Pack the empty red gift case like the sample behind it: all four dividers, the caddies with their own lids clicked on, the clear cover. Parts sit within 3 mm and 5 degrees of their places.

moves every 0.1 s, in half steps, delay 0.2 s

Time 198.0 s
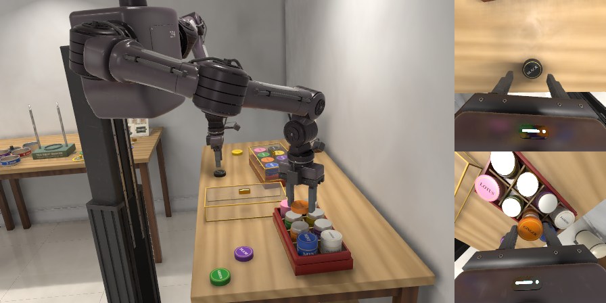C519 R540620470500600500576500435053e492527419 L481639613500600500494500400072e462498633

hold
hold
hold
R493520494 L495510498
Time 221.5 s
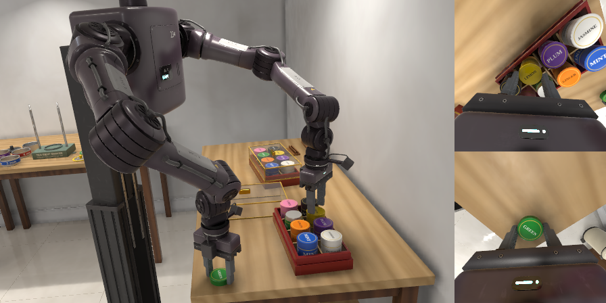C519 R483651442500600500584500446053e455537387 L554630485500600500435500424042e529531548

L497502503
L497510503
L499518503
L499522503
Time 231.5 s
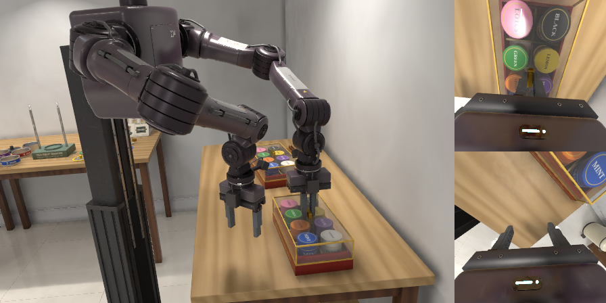C519 R500626455500600500577500436072e472526394 L546630476500600500600500508012e528529541

hold
L497494503
L493470510
L487444521500500500540
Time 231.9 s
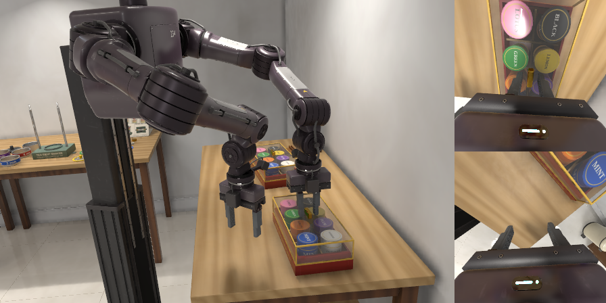C519 R500626455500600500577500436072e472526394 L546629476500600500600500508032e528529541

L472436545e519466557
L455440572e517466580
L448444586e513452590
L448448586e507442582
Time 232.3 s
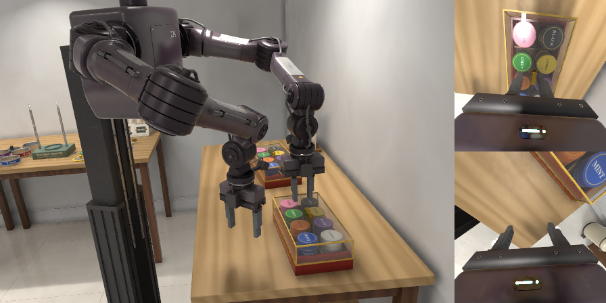C519 R500626455500600500577500436072e472526394 L542618483500600500600500508032e531524549

L453460573e501450563
L464470553e497468549
L480484529e498486525
hold
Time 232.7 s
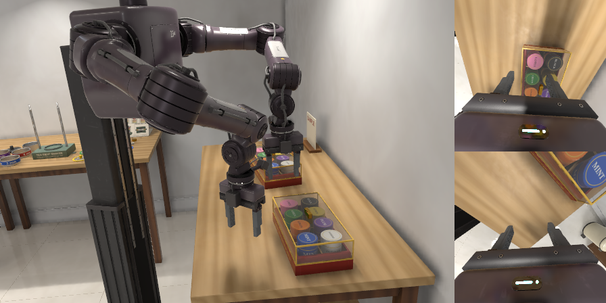C519 R500626455500600500577500436072e472526394 L532608500501600499600500508072e532513567

hold
hold
hold
hold
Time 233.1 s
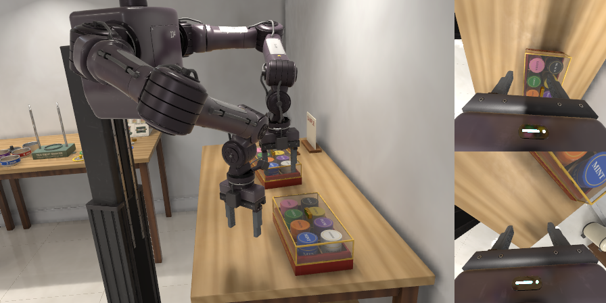C519 R500626455500600500577500436072e472526394 L530607502500600500600500508072e532511570

hold
hold
hold
hold
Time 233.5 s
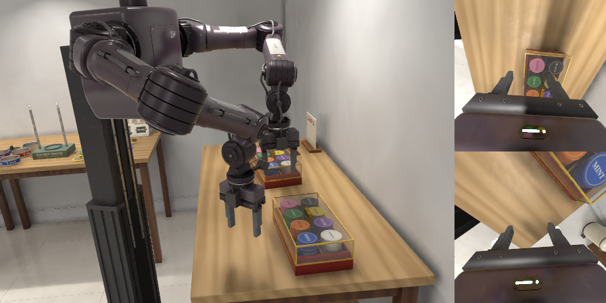C519 R500626455500600500577500436072e472526394 L530607502500600500600500508072e532512570

hold
hold
hold
hold
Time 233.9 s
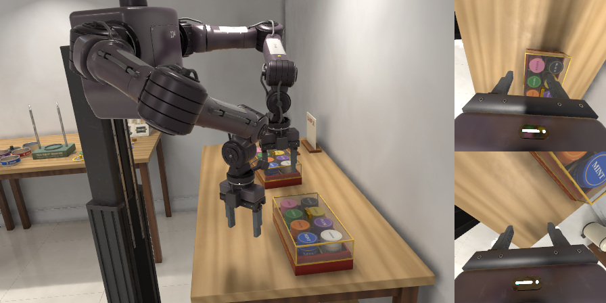C519 R500626455500600500577500436072e472526394 L530607502500600500600500508072e532512570

done
